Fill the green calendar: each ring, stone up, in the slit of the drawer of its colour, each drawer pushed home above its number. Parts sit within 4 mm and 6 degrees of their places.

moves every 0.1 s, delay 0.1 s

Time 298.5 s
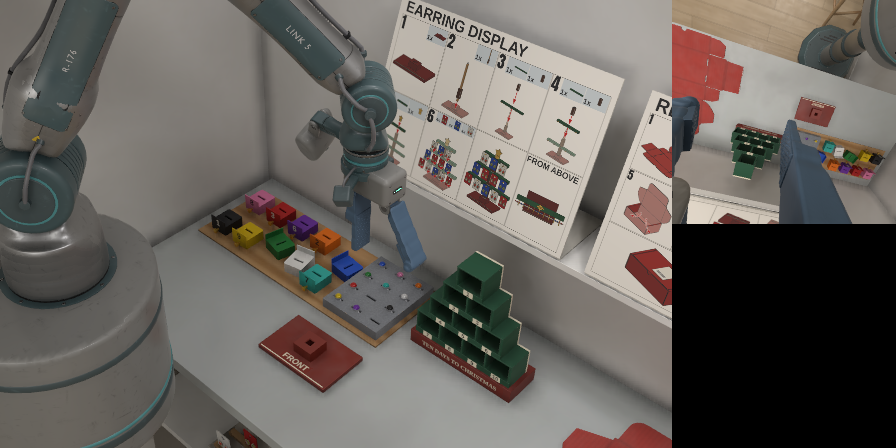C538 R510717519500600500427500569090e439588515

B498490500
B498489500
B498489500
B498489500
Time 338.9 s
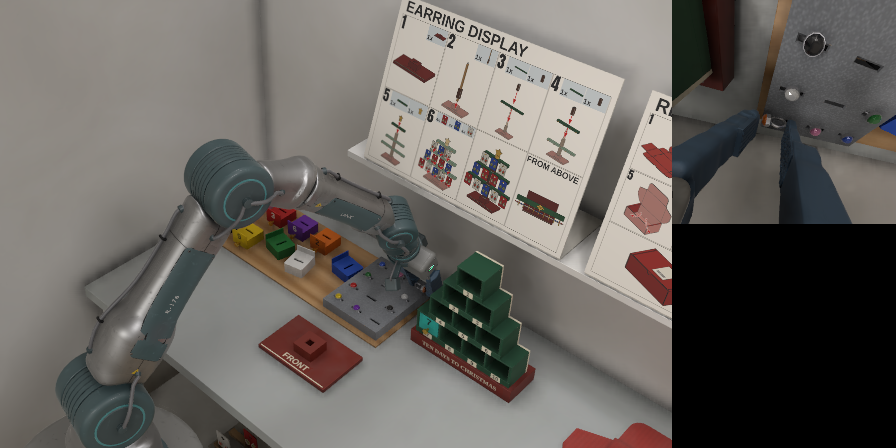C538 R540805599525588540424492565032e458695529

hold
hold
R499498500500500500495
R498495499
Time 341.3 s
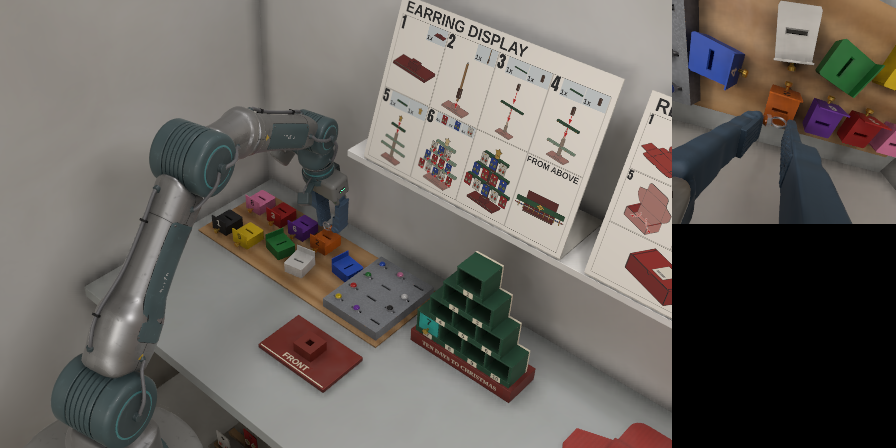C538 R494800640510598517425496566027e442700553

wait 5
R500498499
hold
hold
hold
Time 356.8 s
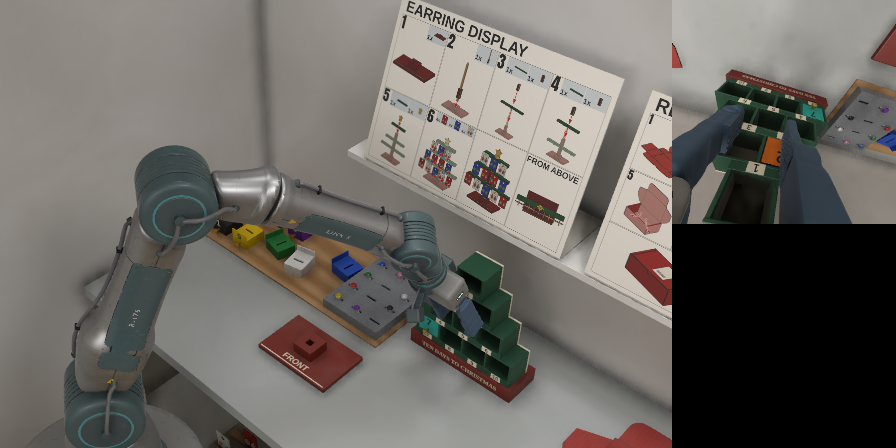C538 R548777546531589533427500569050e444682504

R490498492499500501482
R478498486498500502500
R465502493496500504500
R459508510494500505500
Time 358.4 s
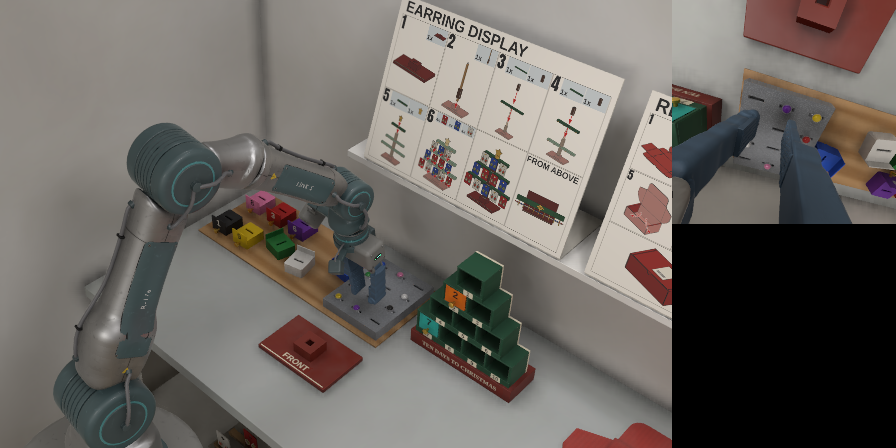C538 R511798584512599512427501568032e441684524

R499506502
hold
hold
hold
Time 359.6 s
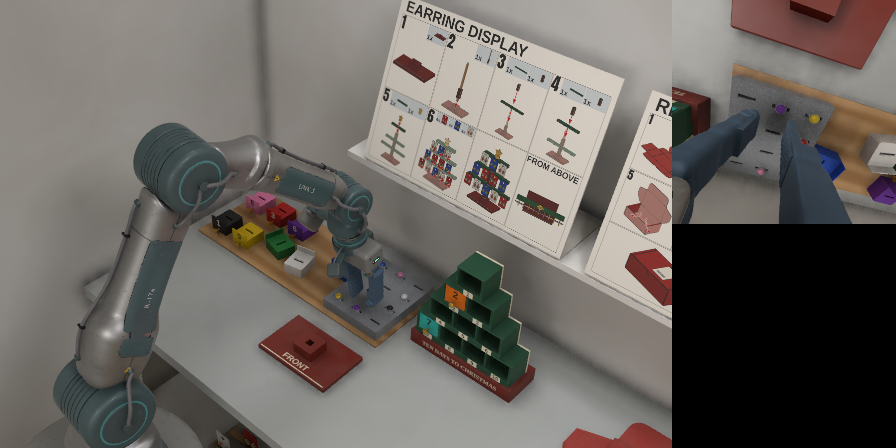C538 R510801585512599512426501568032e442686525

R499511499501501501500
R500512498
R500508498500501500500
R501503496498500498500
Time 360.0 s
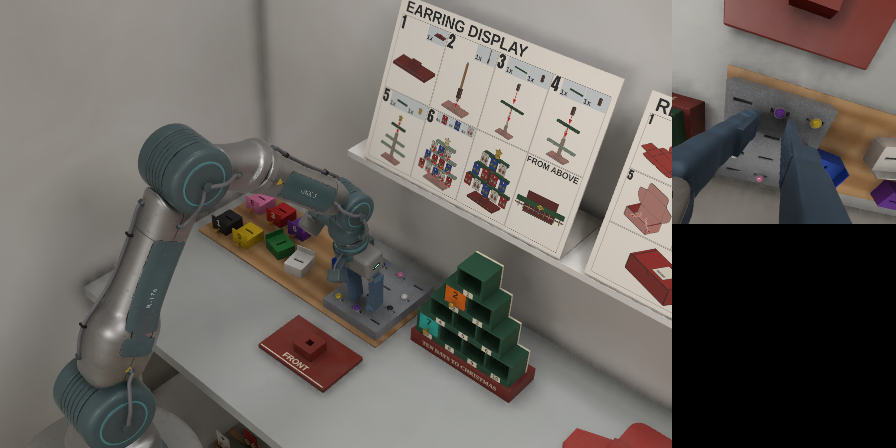C538 R510805585511599513427499568032e444687526

R503500495496501496500
R504498495494501494500
R504498493494501494500
R506497493
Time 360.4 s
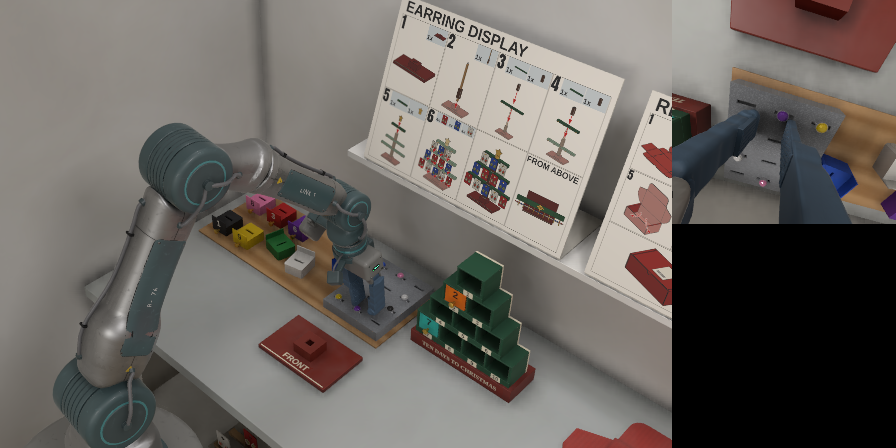C538 R512806584517598506428508569032e443687528

R508499491
R507501492
R504500495
R501498499501500500500
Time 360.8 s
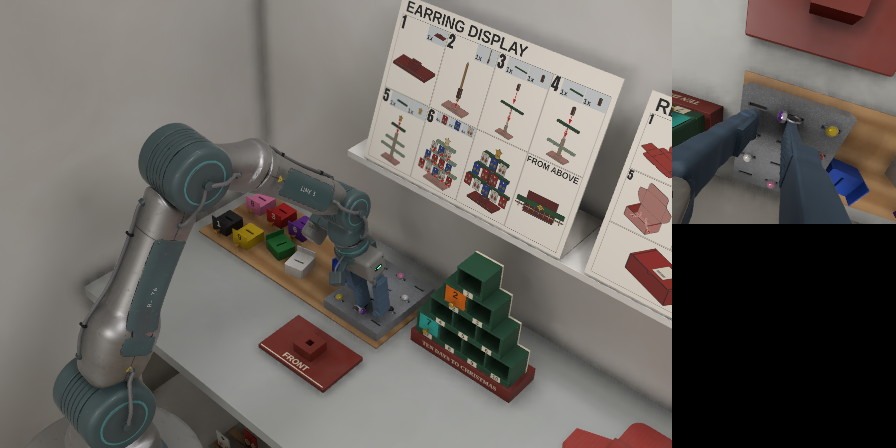C538 R514806581519598505429510569032e444687527

R498497501502500501500
R495496504504499504500
R491494507505498506500
R489494506506498506500
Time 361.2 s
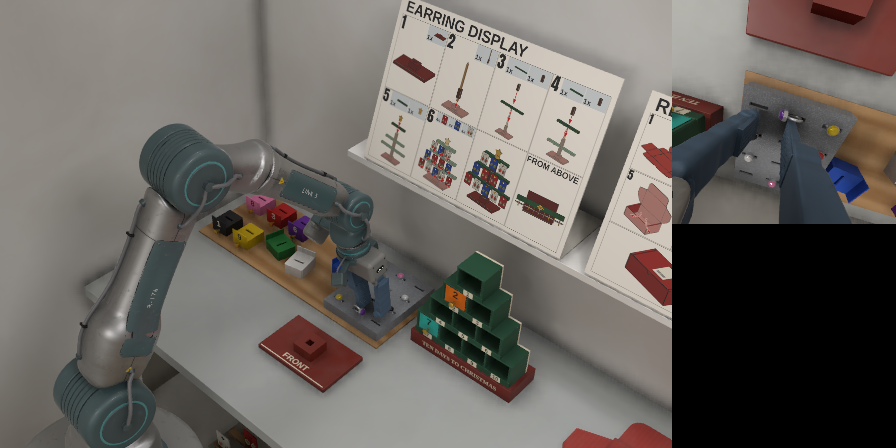C538 R514805582516598508428507569032e444687526

R487495503506499506500
R489499499505499505500
R492503497504499504500
R495505496
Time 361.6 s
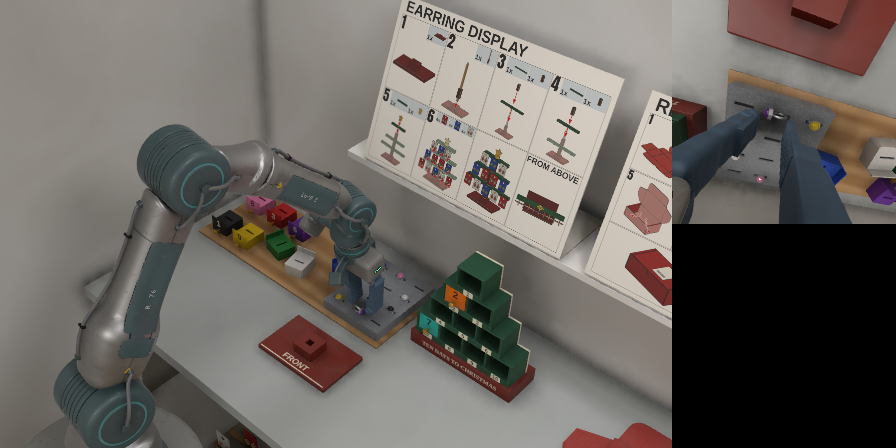C538 R509804583507598516426494567032e444686524

R497505497
R498503499
hold
R500500499
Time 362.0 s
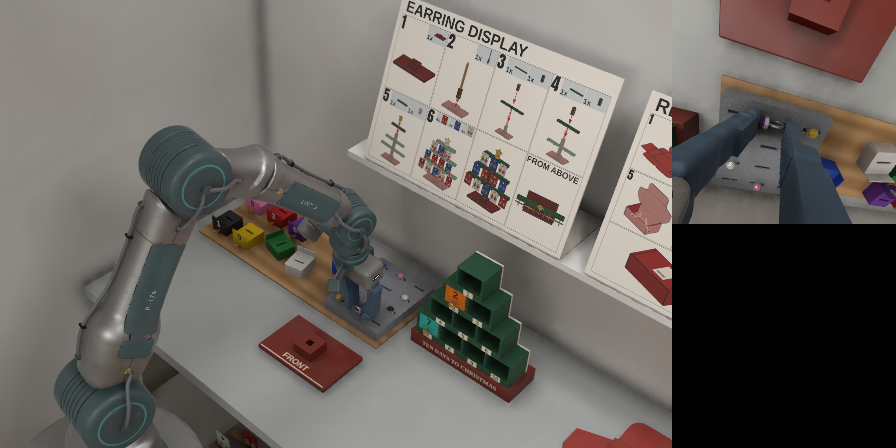C538 R508806582506598517426493567032e444686524

hold
hold
hold
R499499500500500500493
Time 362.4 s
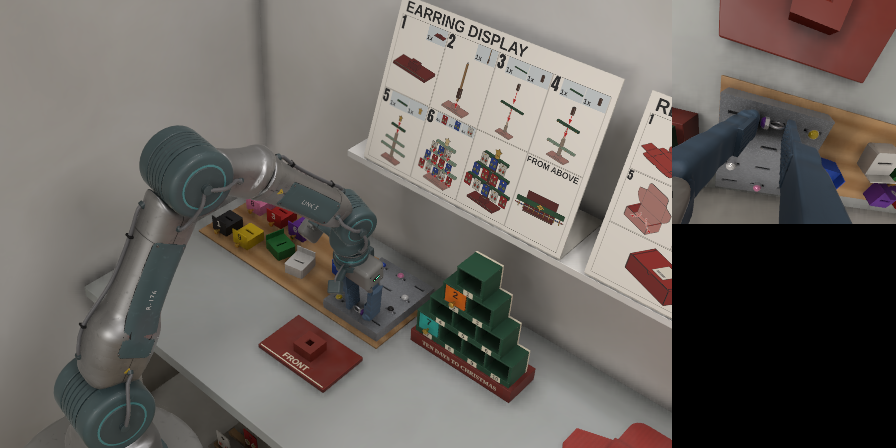C538 R508806582506598517426493567032e444686524

hold
hold
R499499500500500500495
hold
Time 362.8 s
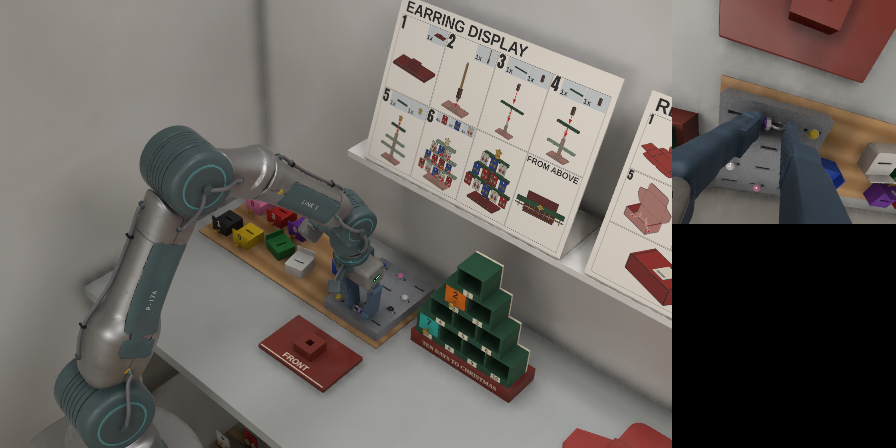C538 R508806582506598517426493567027e444686524

hold
R499490500
R498475502
R491468511499500500500
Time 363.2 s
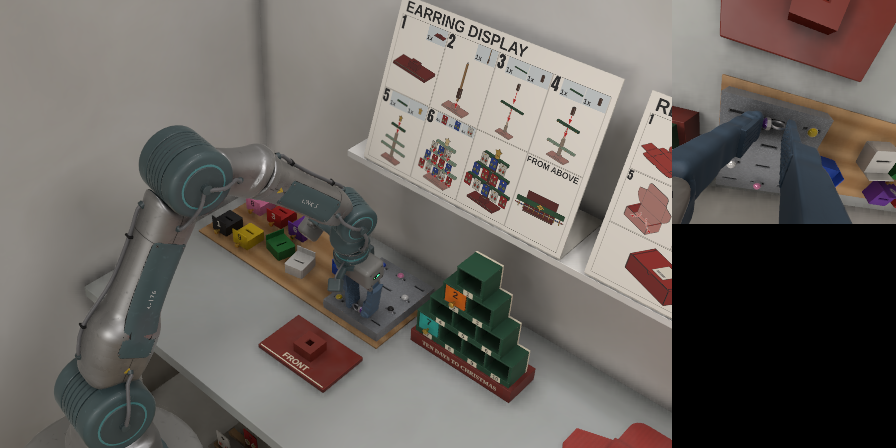C538 R508804583506598517426493567027e444686524

R479474526498500501500
R471486540497500502500
R467494546496500502500
R468498548496500502500
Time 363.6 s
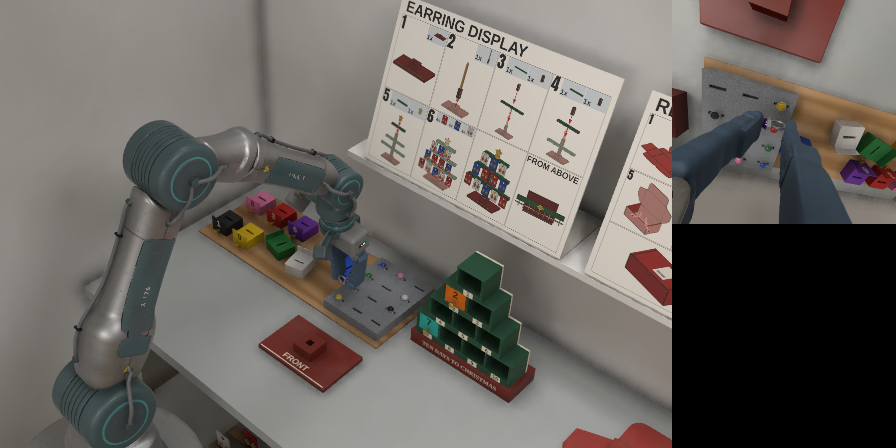C538 R500795594505599514427494568027e439684525

R470500550497500502500
R474500552498500502500
R479500553497500502500
R484500554497500502500
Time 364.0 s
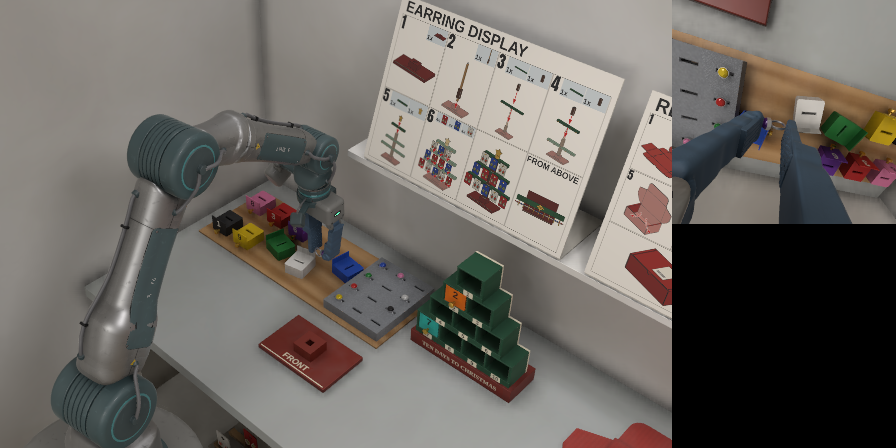C538 R488796615503600508427496568027e438689537

R487500555497500502500
R489500554498500502500
R490500550498500502500
R492503542498500502500
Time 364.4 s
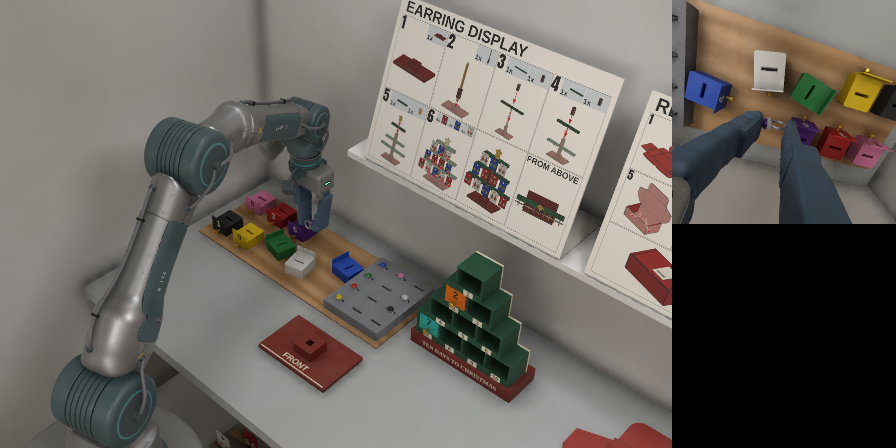C538 R482796640500600502427498569027e440703558

R494508532
R496511520500500501500
R498511509
R499508502
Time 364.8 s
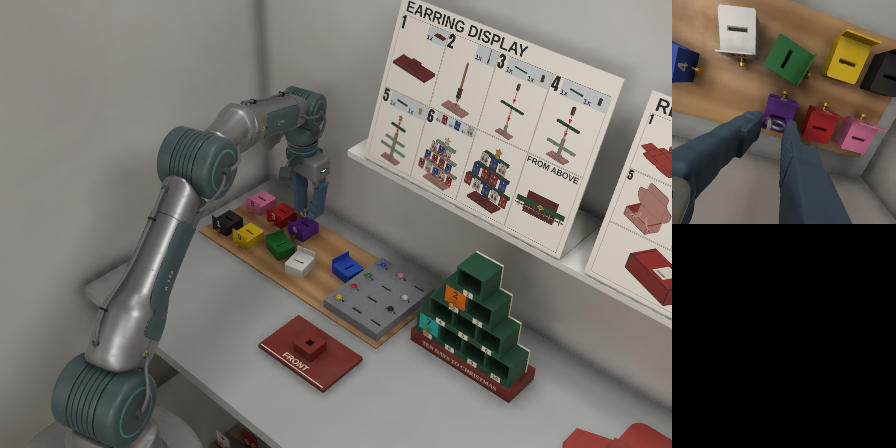C538 R481800650498600501427498569027e441711565

hold
hold
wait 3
R501499498
hold
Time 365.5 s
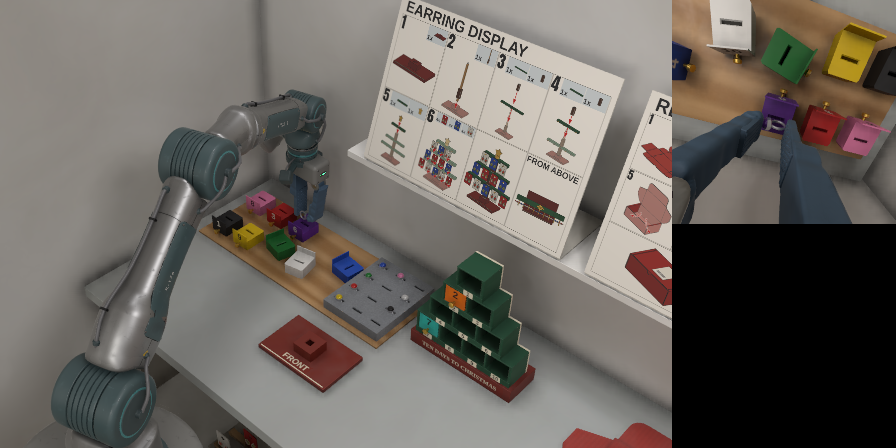C538 R480802650498600501427498569027e442712566

hold
hold
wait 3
R501503498502500500500
R502507498504500500500
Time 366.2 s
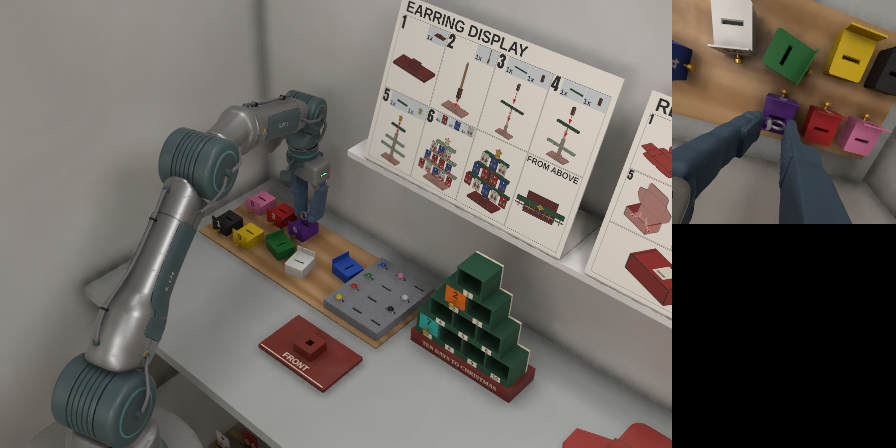C538 R481802650498600501427498569027e442712566

R502508497504501500500
R501505498
R500504498
R500504499
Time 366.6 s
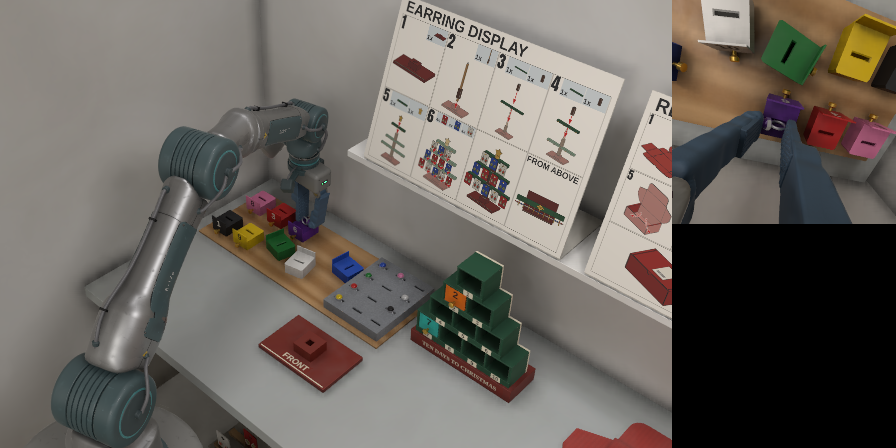C538 R481805650498600505428495569027e442711565

R500502499
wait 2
R500499499500500500510
R500499499500500500505
hold
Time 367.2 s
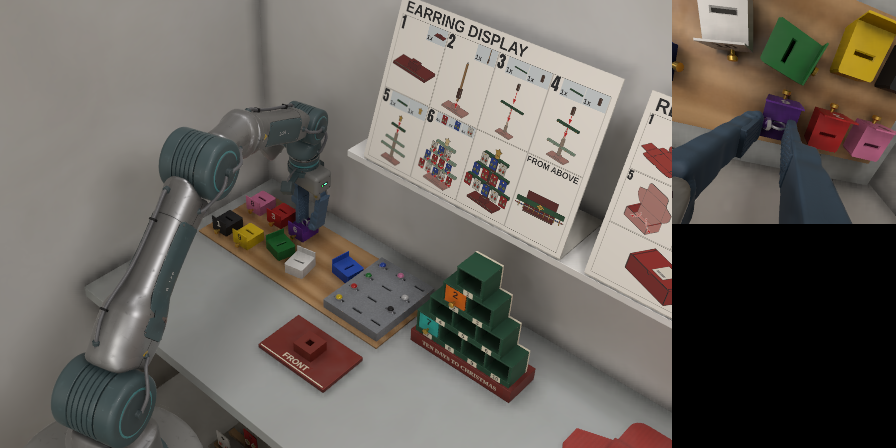C538 R481806650498600505428495569027e442712565

hold
hold
hold
R499496499499499500500
R498492500496499499500
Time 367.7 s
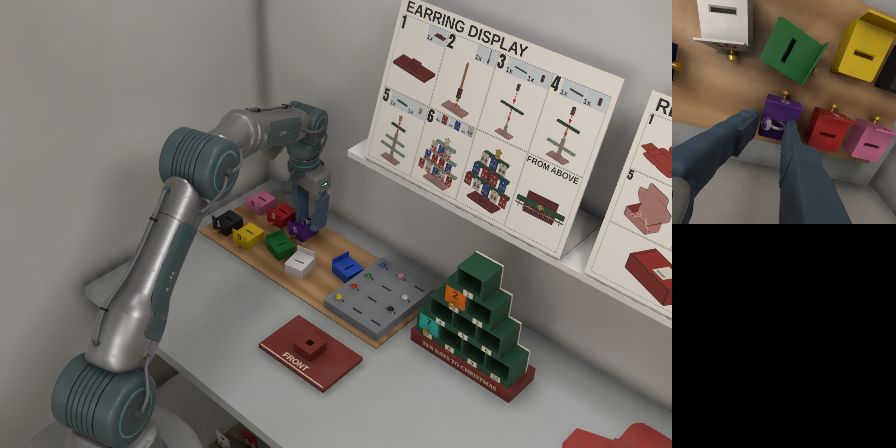C538 R481806650498600504428496569032e442712566

R498488499495499498500
R499488496
R503491492
R507495489
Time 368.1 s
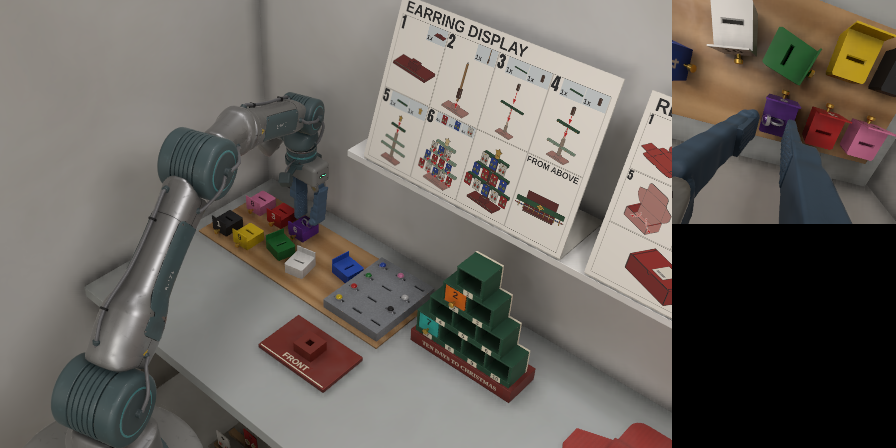C538 R481803649500600500427500568032e441712567

R507500492
R502504497
R498506501
R497505501
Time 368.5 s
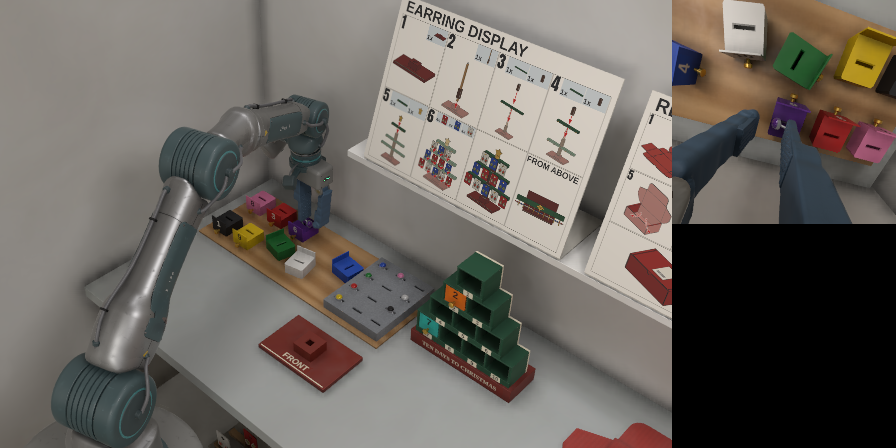C538 R483803647500600500427500568032e442711565

R498504501
R498505501
R498501500
R499492499
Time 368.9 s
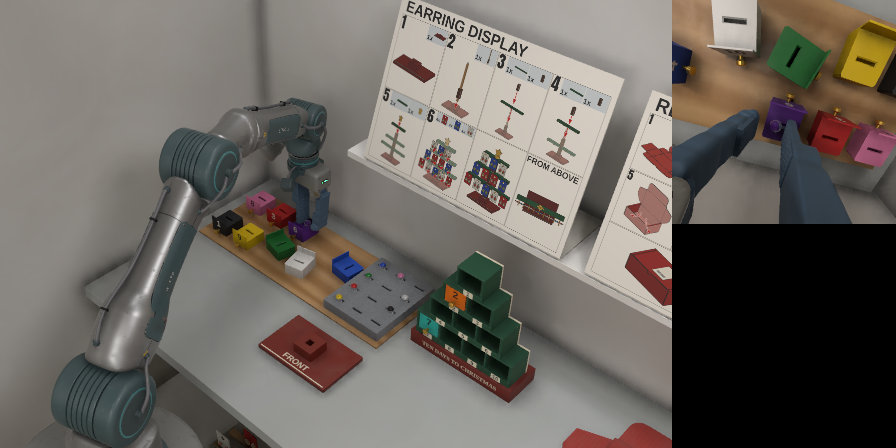C538 R482806648500600500427500568032e442712566

R503487495500500500500
R509490490
R510498489
R505504494
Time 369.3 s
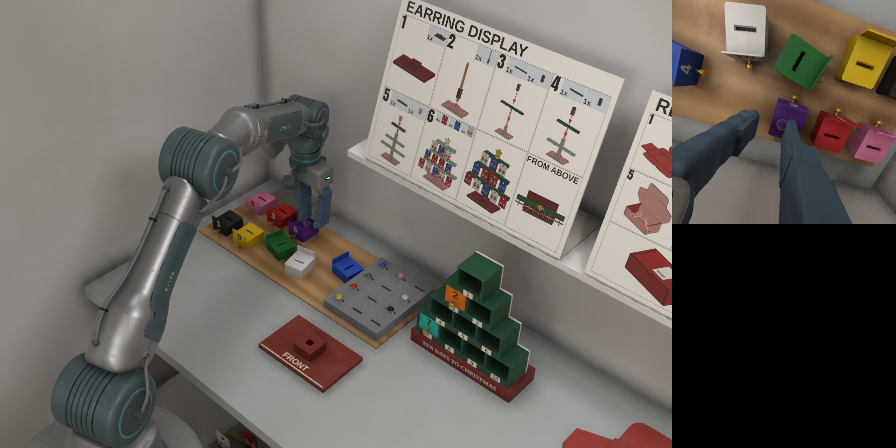C538 R484803646500600500427500568032e442711565

R498506501
R494506505
R494507504
R496506502
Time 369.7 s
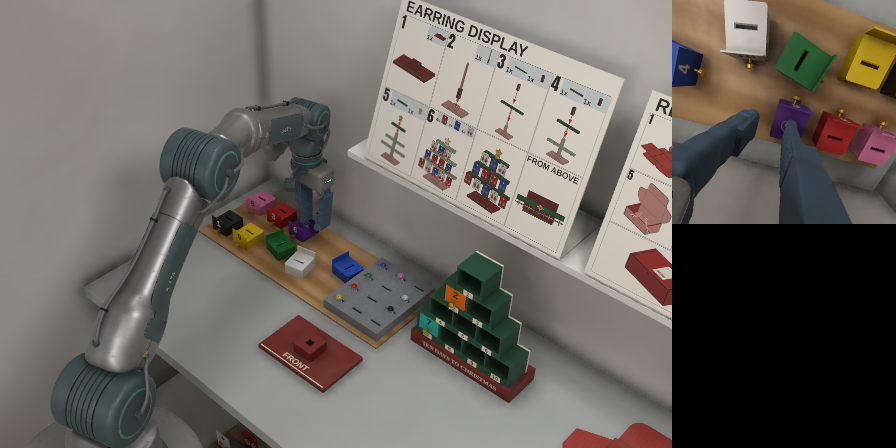C538 R483804647500600500427500568032e442712566

hold
hold
R499500500503500498517
R499495500506500495500
R498490500509500491500
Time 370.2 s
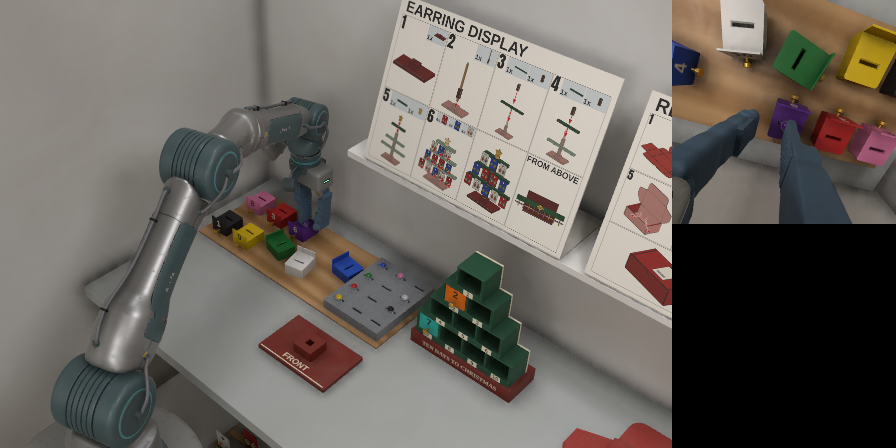C538 R483804647501600501427500568032e442711565

R495487500511500489500
R490488499512500488500
R487492498512500488500
R486495497511500489500
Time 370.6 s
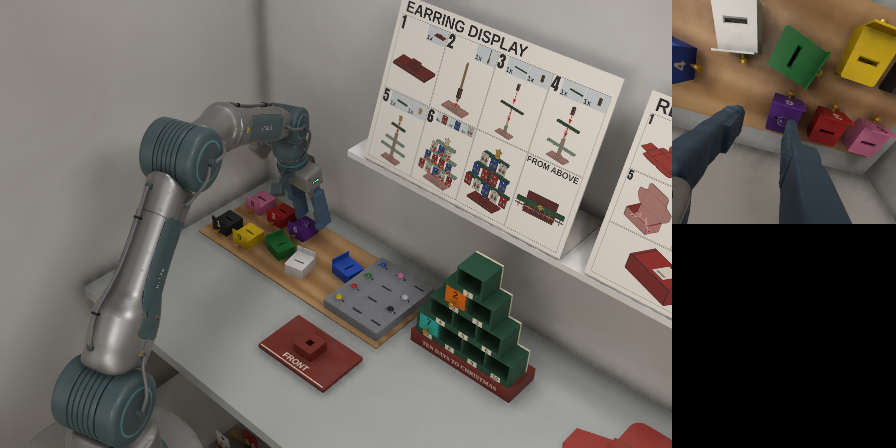C538 R481801648514598515427500568049e435701558

R486497497510500491500
R489498497508501493500
R491498498507500494500
R494497498505500495500
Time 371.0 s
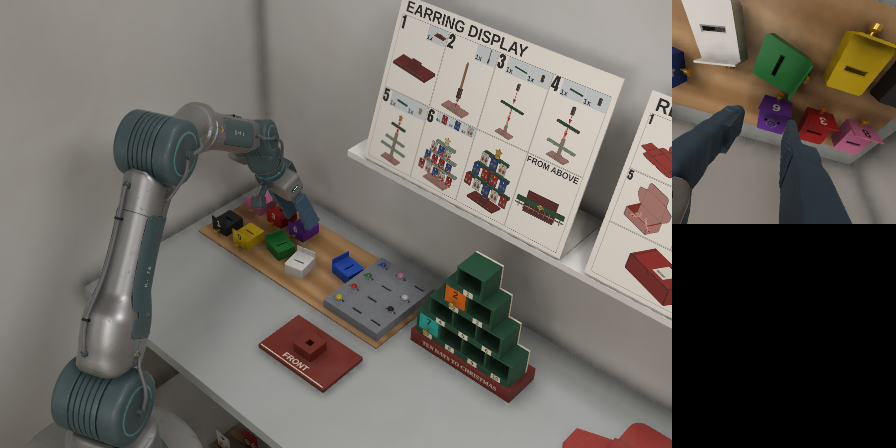C538 R475800647527592528427500569049e428694551

R495498498503500497500
hold
hold
hold
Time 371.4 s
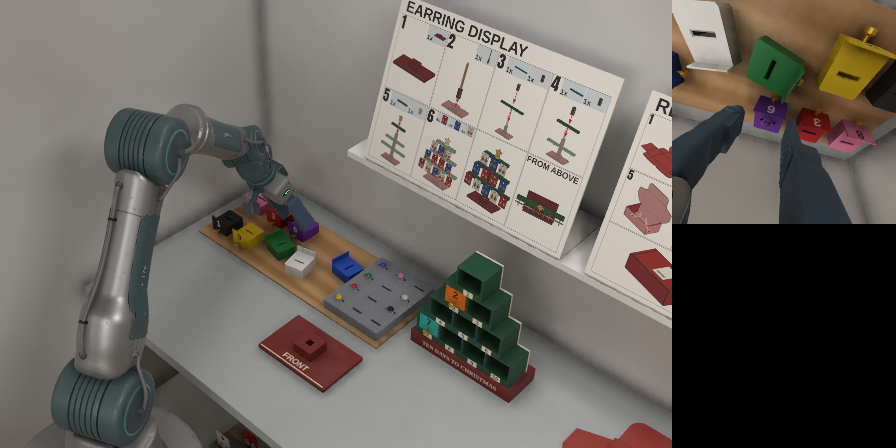C538 R473800647531589533427500569049e426692549

hold
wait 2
R500503499
R500508500
R500514499
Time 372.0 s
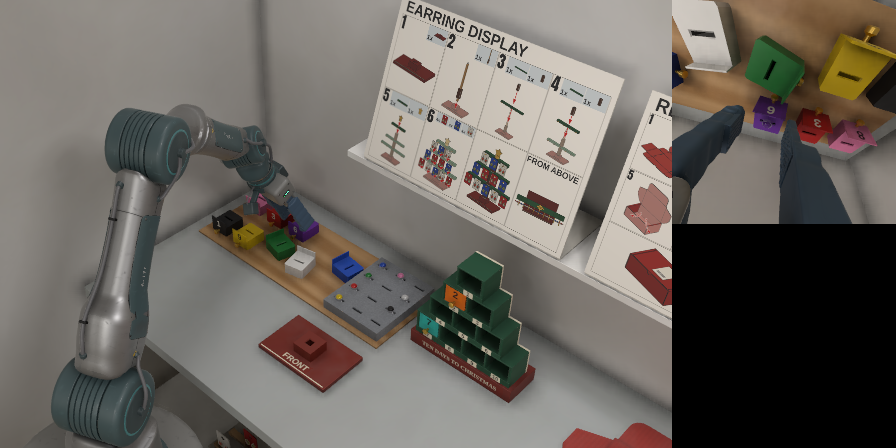C538 R473801647531589533427500569049e426692549

R500516499
R500516498
R500512498
R501508498
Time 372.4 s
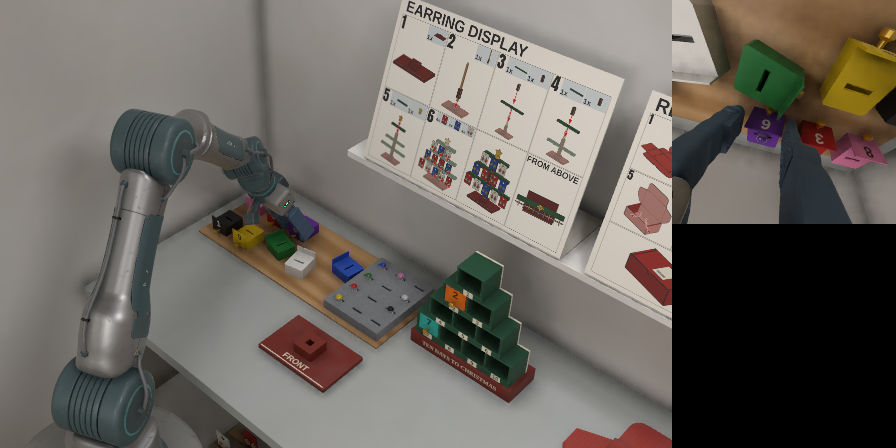C538 R473808647531589533427500569049e427694552

R501505498
hold
R500500498
hold
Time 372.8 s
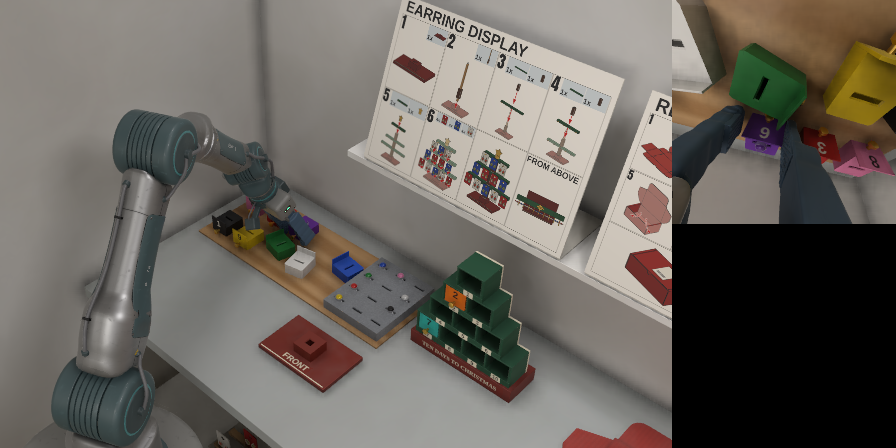C538 R474810647531589533427500569049e428695553

hold
R500499499500500500491
hold
hold
hold
